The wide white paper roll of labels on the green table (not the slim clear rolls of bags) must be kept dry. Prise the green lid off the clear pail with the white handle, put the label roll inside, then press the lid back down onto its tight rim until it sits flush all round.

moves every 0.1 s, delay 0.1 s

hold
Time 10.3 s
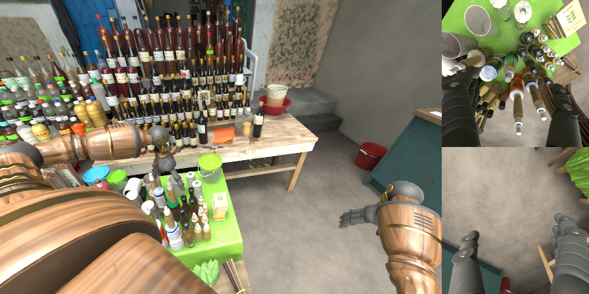C538 R641665328500600500417500555126t500425645i523574647m500574647r477574647e593611257 L445643375500600500583500445126t500576645i523426647m500426647r477426647e384565318

Lt500502499i500498499m500498499r500498499
Lt500510494i500490495m500490495r500490495
Lt500519487i500480489m500480489r500480489
Lt500524482i500478486m500478486r500478486
Lt500519484i500481486m500481486r500481486
hold
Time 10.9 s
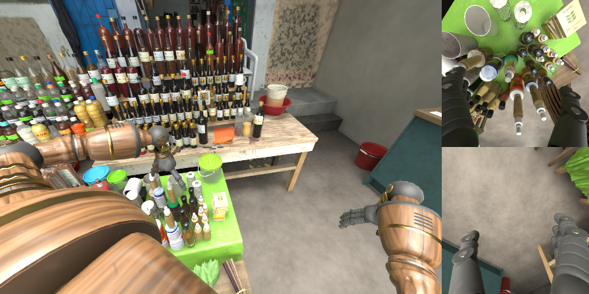C538 R641665328500600500417500555126t500425645i523574647m500574647r477574647e593611257 L445643375500600500583500445126t500594633i523406635m500406635r477406635e384565318

hold
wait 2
Rt500498499i500503499m500503499r500503499
Rt500490494i500510495m500510495r500510495
Rt500481487i500520489m500520489r500520489
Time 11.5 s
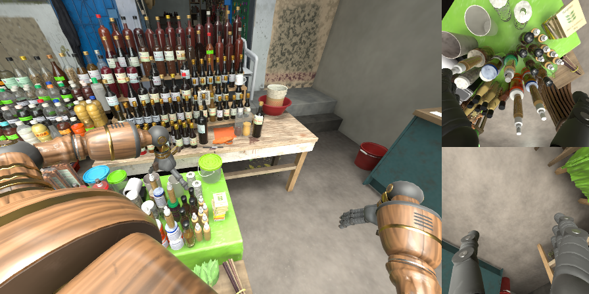C538 R641665328500600500417500555126t500424645i523575646m500575646r477575646e593611257 L445643375500600500583500445126t500601625i523399630m500399630r477399630e384565318

Rt500476482i500524484m500524484r500524484
Rt500480484i500519486m500519486r500519486
Ri500511491m500511491r500511491
hold
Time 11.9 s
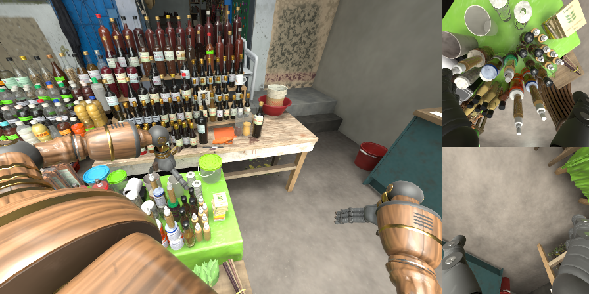C538 R641665328500600500417500555126t500402629i523599631m500599631r477599631e593611257 L445643375500600500583500445126t500601625i523399630m500399630r477399630e384565318

hold
R499499500500501500500 L500499501500499499500
R496499499499506503500 L501493505498492496500
R492498497497512506500 L501487509495484492500e503484505
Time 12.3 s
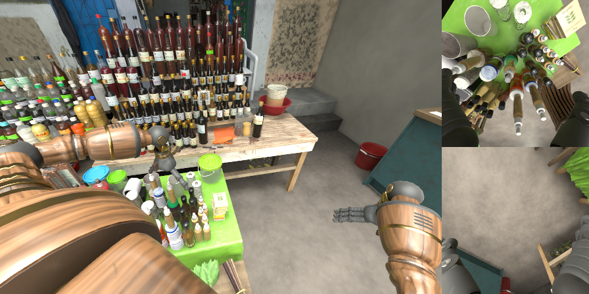C538 R640665328499600500418500557126t500398625i523601629m500601629r477601629e593611257 L445643375501600499584499446126t500601625i523399630m500399630r477399630e384563318

R490496496496518508500 L501482514493477488500e503486504
R489497496495522510500 L503480518491473486500e505473506
R488498496495523510500 L504480520490471484500e507473507
R488497497494523510500 L504479521489470484500e504486504
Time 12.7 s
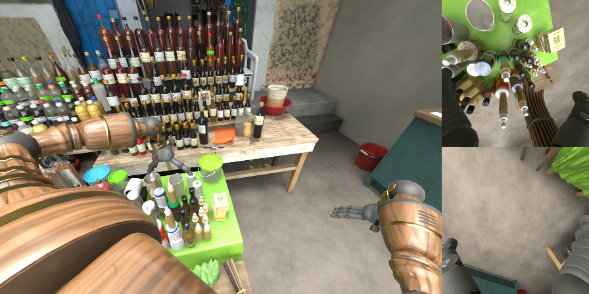C538 R636664327486599496438494578126t500397625i523601629m500601629r477601629e596607258 L446636382521597491596478481126t500601625i523399630m500399630r477399630e386553320

R488497497494523511500 L503480520489470483500
R487497496493523511500 L501481520489471483500e501503500
R487496497493523511500 L501483520488472483500e502495502
R487497498493523511500 L501485521488472483500e502500501
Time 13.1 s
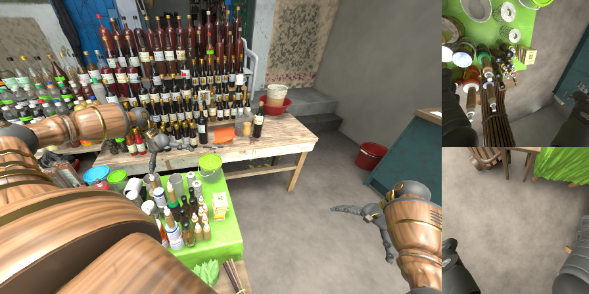C538 R630663326468595494469496595126t500397625i523601629m500601629r477601629e599604259 L448627391549587491585455528126t500601625i523399630m500399630r477399630e386552320

R488498498492523511500 L502487520487472482500e493549492
R488497499492522511500 L502488520486473481500e494551489
R487497499491522511500 L504491521485472479500
R488498499491522511500 L504493521485474481500
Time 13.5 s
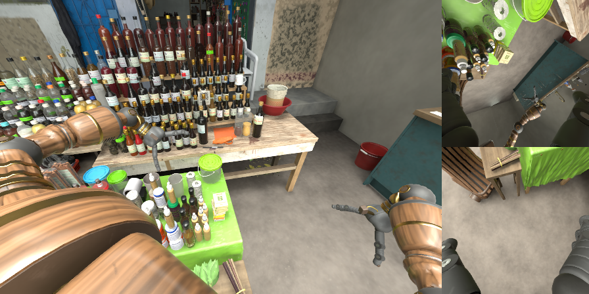C538 R624661325452587497503505600126t500397625i523601629m500601629r477601629e601603258 L449621400573569501550447568126t500601625i523399630m500399630r477399630e385566318

R490498499491521511500 L505495520485475481500
R490499499490521512500 L506497520485475480500
R490498499490521512500 L504498519485475480500
R490497500490521512500 L503500519485476479500
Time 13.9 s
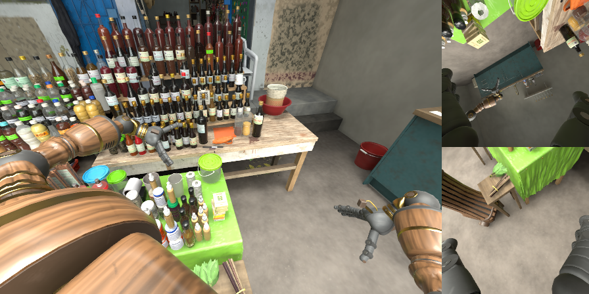C538 R618660325437578503533523592126t500397625i523601629m500601629r477601629e602604256 L451618409586547518504458591126t500601625i523399630m500399630r477399630e384573316

R490499502490521513500 L503502521484477479500
R491499504489520513500 L505503521484477478500
R491500503489520513500 L506503520484477477500
R492499502489520513500 L506504518484478477500
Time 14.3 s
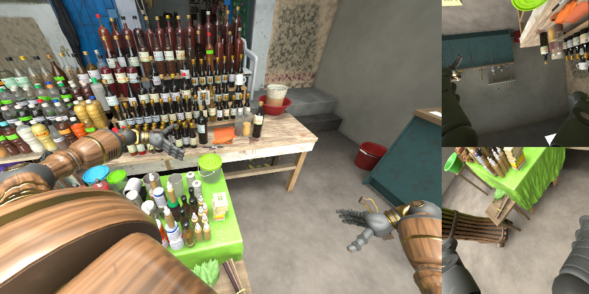C538 R614659326426566512552545572126t500397625i523601629m500601629r477601629e603606253 L453619419588525541461487591126t500601625i523399630m500399630r477399630e385583313

R492499501488519514500 L506504518484479477500
R492499503488518514500 L506503518484479476500
R493500503488518514500 L507505519484479476500
R494500503488518515500 L507507518483479477500
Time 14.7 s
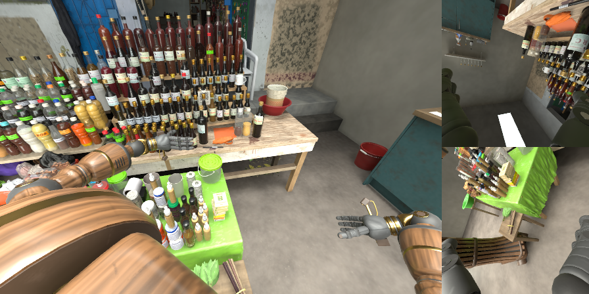C538 R610659328419553524558567546126t500397625i523601629m500601629r477601629e603611250 L456620428577508564437527573126t500601625i523399630m500399630r477399630e389594311

R494500504488518516500 L506508516483480477500
R494500504488518516500 L506509515482481478500
R495500505488517515500 L506511515481481478500
R495501505488516515500 L506510515481482479500
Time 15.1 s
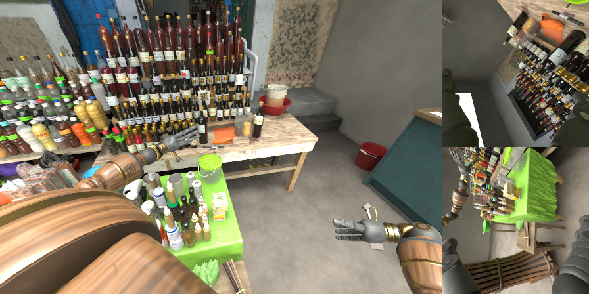C538 R608659330416539538548586517126t500397625i523601629m500601629r477601629e601617245 L458624435557505582436566540126t500601625i523399630m500399630r477399630e395605309

R496501504491512512500 L505507512486486484500
R498501503494508509500 L503503509491490489500
R498499503495507507500 L501502506493492491500
R497499501495507507500 L500501505494492491500
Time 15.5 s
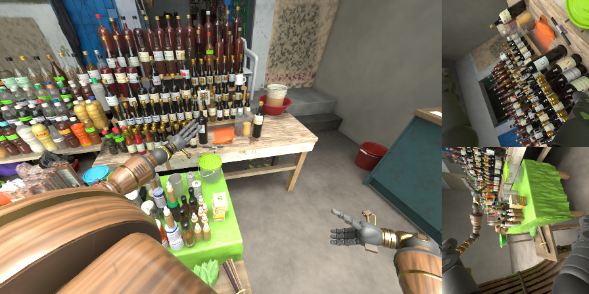C538 R606659332417531547534594498126t500397625i523601629m500601629r477601629e599620241 L459627440541511590448584513126t500601625i523399630m500399630r477399630e400611309

R497499501495507508500 L501501506493491490500
R499501504492510511500 L505504510488488486500
R498503506489513515500 L507506513484484481500
R497502506489515518500 L508507513482483478500
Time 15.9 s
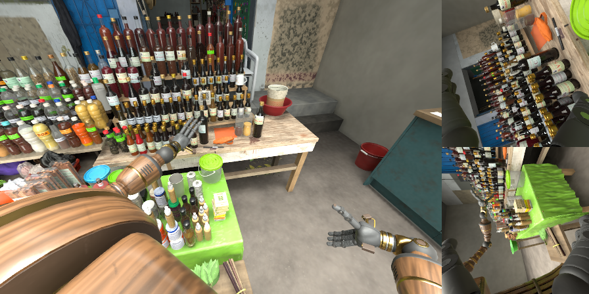C538 R606659334420525555518597483126t500397625i523601629m500601629r477601629e597624238 L460629444529518594465593492126t500601625i523399630m500399630r477399630e409616312

R496501506489515518500 L508508512481483478500
R496500506488514518500 L509509510481483478500
R496500507488514519500 L510509509481482478500
R496502507489514519500 L510510509481482478500
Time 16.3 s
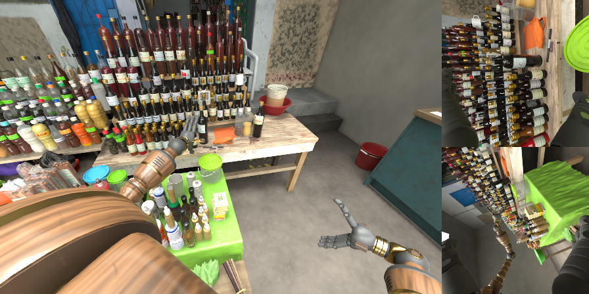C537 R604659337429515568486593465126t500397625i523601629m500601629r477601629e592630233 L464633449514538591504592461126t500601625i523399630m500399630r477399630e423619319

R497502507489514519500 L511510508481482479500
R497501507489514520500 L512511507481481479500
R497500505489514520500 L513511505482481479500
R497501505490513520500 L514511504482480479500
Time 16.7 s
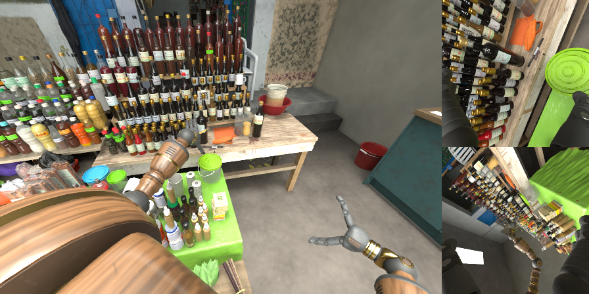C538 R603660340441508580452576457126t500397625i523601629m500601629r477601629e585636227 L469639453506560580545570445126t500601625i523399630m500399630r477399630e438617328

R497502507490513520500 L514512504482479480500
R497503508490513520500 L515513503482479481500
R498502507491513520500 L516513501482479481500
R498501506492513521500 L517511499483479481500
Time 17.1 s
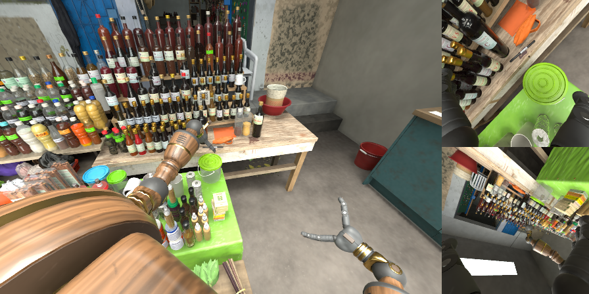C538 R602661344456506590424551459126t500397625i523601629m500601629r477601629e578639223 L475645454505578562579535450126t500601625i523399630m500399630r477399630e451609336

R498501505492513521500 L517510497484479483500
R498502504494512517500 L515509496486482486500
R500502502496509513500 L512507497489485489500
R500500501498505508500 L507504498494492493500
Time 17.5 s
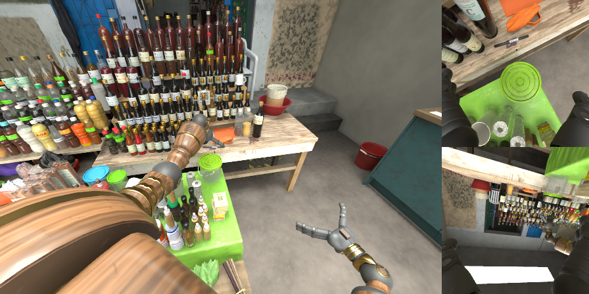C538 R602662346471505596407523471126t500397625i523601629m500601629r477601629e571642220 L482650452509589545596504472126t500601625i523399630m500399630r477399630e460598343

hold
R499499499 L499498499500500500500
hold
R501500500
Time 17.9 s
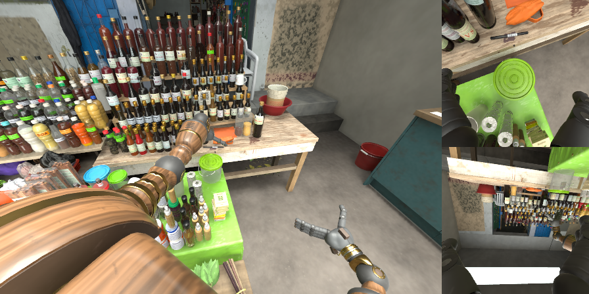C537 R602662346474505596405518474126t500397625i523601629m500601629r477601629e571642220 L484650452511590543597499476126t500601625i523399630m500399630r477399630e461597343

hold
R501501499 L500502500
R500507499e501507500 L499507499e500508500
R500515500e500516500 L499515499e499518499
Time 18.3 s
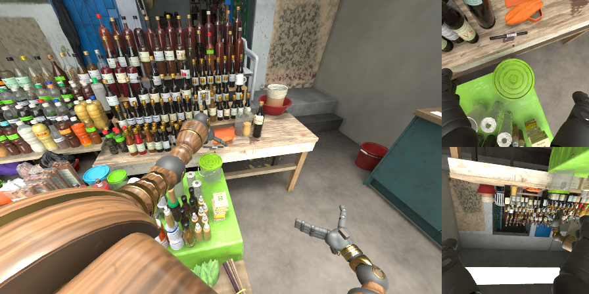C538 R603662346474505596405518474126t500397625i523601629m500601629r477601629e571643220 L484651452511590542597500476126t500601625i523399630m500399630r477399630e461598343

R499523501e500521501 L498523500e499523499
R499526501e501521502 L499526501e500521500
R499524500e501520501 L500524500e501520500
R500519500e500520500 L500519499e500520500
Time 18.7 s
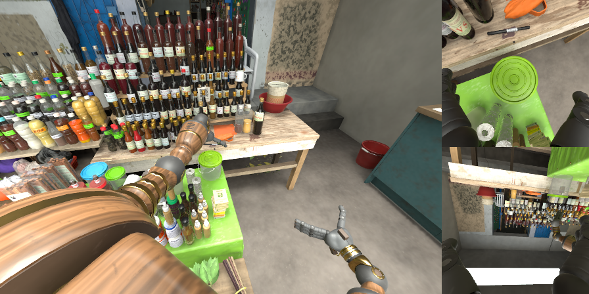C538 R602664346474505596405518473126t500397625i523601629m500601629r477601629e571643220 L484653452511590542597500476126t500601625i523399630m500399630r477399630e461598343

R500518500e500520500 L500518499e500521500
R500520500e500520500 L500519500e500521500
R500519500e500521500 L500518500e500520500
R500512498e499521498 L500512499e499521500
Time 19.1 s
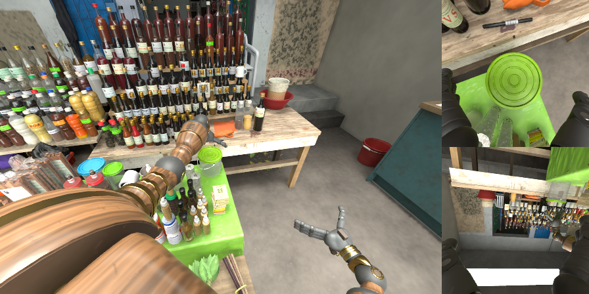C538 R602664346474505596405518473126t500397625i523601629m500601629r477601629e570643220 L484653452511590542597500476126t500601625i523399630m500399630r477399630e461599343

R500504499 L499504499
R499500501 L498500500
hold
hold
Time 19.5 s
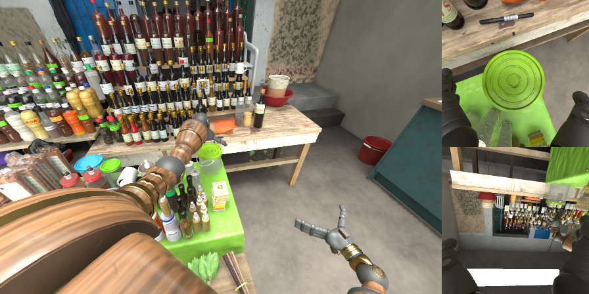C538 R602662347474505596405518473126t500397625i523601629m500601629r477601629e570642221 L483650452510590543597500476126t500601625i523399630m500399630r477399630e460597343

hold
L500508500501500500500t500500501i500499500m500499500r500499500
L499518499t500498502i500501501m500501501r500501501
R501500499 L499525499501500500500t500497503i500503502m500503502r500503502
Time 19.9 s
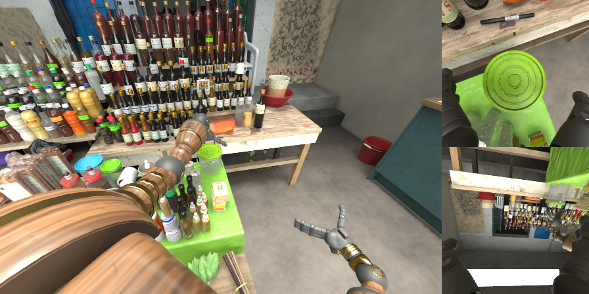C538 R602662347474505596405518473126t500397625i523601629m500601629r477601629e570642221 L483653452510590543597500476126t500602625i523398629m500398629r477398629e460598343

L499526499502500499500t500498502i500502501m500502501r500502501
L499525499t500495504i500501501m500501501r500501501
L499522499501500500500t500500501i500500499m500500499r500500499
L500516500t500501500
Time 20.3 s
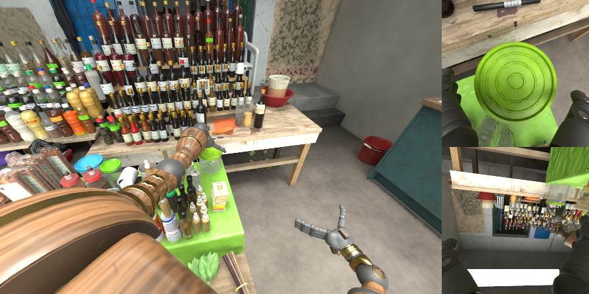C538 R602662346474505596405518473126t500397625i523601629m500601629r477601629e571642220 L483664452511589545597500476126t500598629i523401631m500401631r477401631e462599342

L500511499501500500500
L500505500i500498499m500498499r500498499
hold
hold
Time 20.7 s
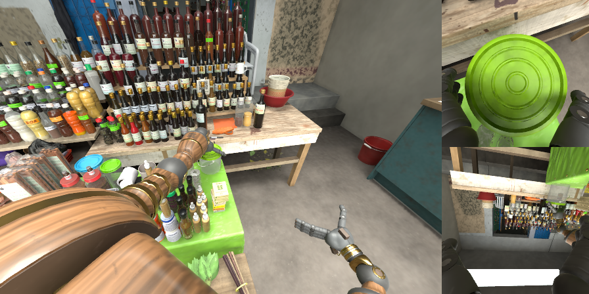C538 R602662346474505596405518473126t500397625i523601629m500601629r477601629e570642220 L483669451511588545597500476126t500600628i523402631m500402631r477402631e462598342

R499499500 L500499499t500493505i500505503m500505503r500505503
R501500500 L502500500t500485511i500513508m500513508r500513508
Li500512508m500512508r500512508
Lt500488509i500511507m500511507r500511507
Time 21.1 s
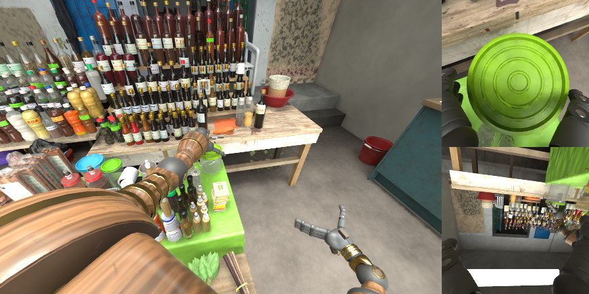C538 R603662346474505596405518474126t500397625i523601629m500601629r477601629e571642220 L483669452511588546597500476126t500592634i523409636m500409636r477409636e463598343

Lt500502499i500512508m500512508r500512508
Lt500504497i500513508m500501500r500513508
Li500500499r500512506
L500501499t500493505i500502501m500504502r500501500
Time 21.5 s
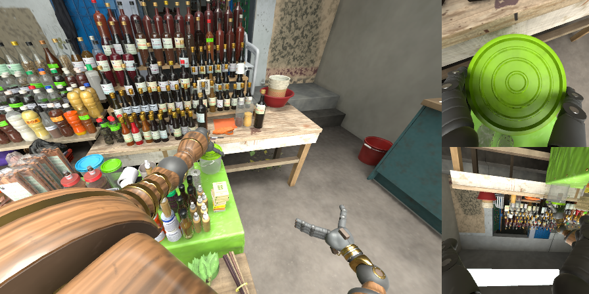C537 R603662346474505596405518474126t500397625i523601629m500601629r477601629e571642220 L483668452511588546597500476126t500592635i523419643m500415640r477421644e463598343

L499501499t500482510i500504502m500509505r500501500
Lt500473513i500512505m500514507r500505502
Lt500473512i500514506m500514506r500510504
Lt500475510i500516506m500515506
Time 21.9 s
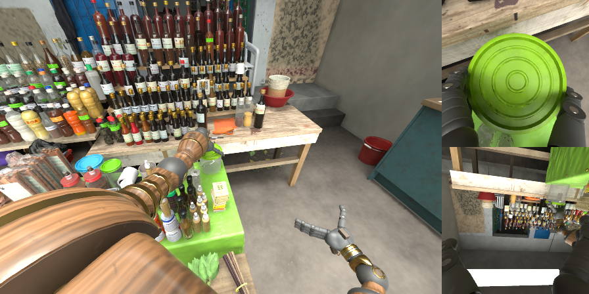C537 R602662346474505596405518474126t500397625i523601629m500601629r477601629e570642220 L483668452511588546597500476126t500587638i523418642m500417641r477421644e462598342

hold
L500501499i500517506
L500501500m500515506
L499501500
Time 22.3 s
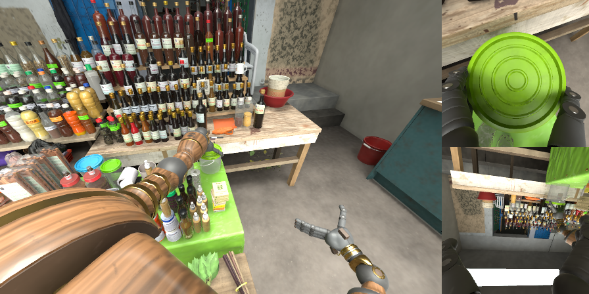C537 R602662347474505596405518473126t500397625i523601629m500601629r477601629e570642221 L483668452511588546597500476126t500585638i523418642m500417641r477423644e462599342

L499500500
L499492501499500500500
L500483502498500500500
L504473503497501500500t500477509i500517506r500506502
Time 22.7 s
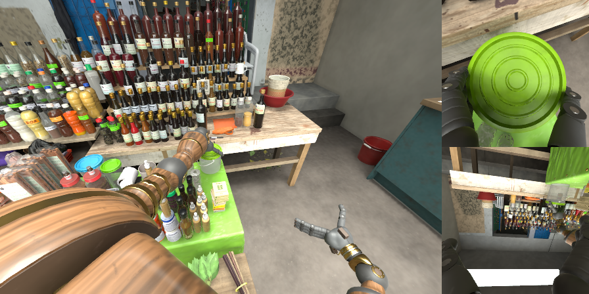C538 R602662347474505596405518473126t500397625i523601629m500601629r477601629e570642220 L482666452511589545597500477126t500586638i523419642m500418641r477423644e462598343

L510469499496503501500
L527475491497507500500
L542486483498511499500t500478509i500518507m500515506r500505502
L547493479498512499500
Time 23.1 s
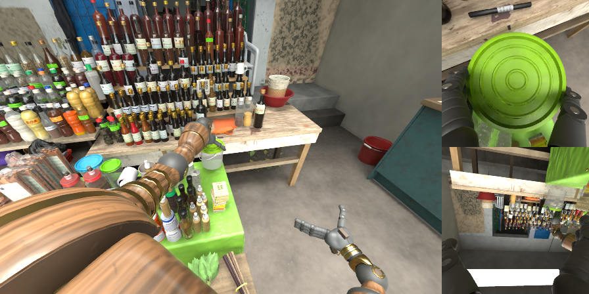C538 R602662346474505596405518473126t500397625i523601629m500601629r477601629e570642220 L491656449514591539595499469126t500586638i523419642m500418641r477424644e465598342

L547492478498512499500
R500499499 L546493475499512498500
L545492474500513497500
L545494473500513498500
